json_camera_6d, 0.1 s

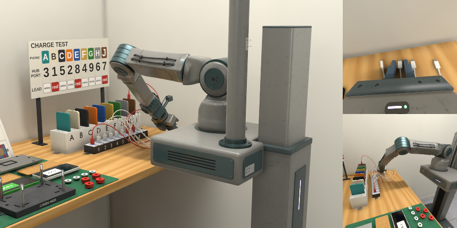R 17 79 2063, 48 54 69, 76 12 -63, 21. Base. Camera 503, 0 -98 -20
{"arm": {"position": [0.017, 0.079, 2.063], "rotation": [0.430, -0.830, 0.354, 0.763, 0.125, -0.634], "gripper": 0.021}, "base": [0.000, 0.000, 0.000]}

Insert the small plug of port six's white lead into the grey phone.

{"arm": {"position": [0.018, 0.080, 2.062], "rotation": [0.430, -0.830, 0.355, 0.763, 0.123, -0.635], "gripper": 0.000}, "base": [0.000, 0.000, 0.000]}
